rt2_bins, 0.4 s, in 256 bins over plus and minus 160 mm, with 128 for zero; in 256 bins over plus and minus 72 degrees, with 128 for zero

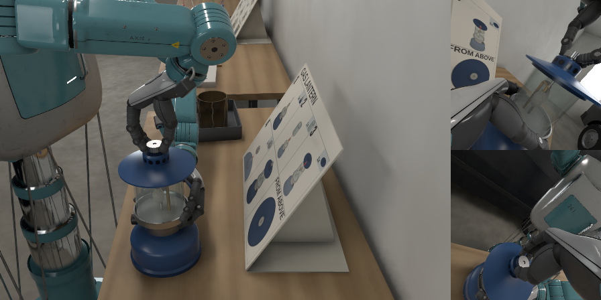R 466 -120 247, 0 0 -100, -100 -1 0, 20, tips 16 30 124, 24 64 125, 6 66 125. L 464 -116 106, -16 -95 -26, -99 17 1, 95, tips 15 10 123, 23 -104 124, 4 -94 127. Base. Camera 858 -667 608, -37 79 -49, 91 42 -2

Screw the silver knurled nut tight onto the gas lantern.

0 128 128 128 128 127 78 241 127 126 129 128 129 128 128 129 128 128 128 128 128 128 128 43 128 128 128 128 128 128 128 128 128 128 128 128
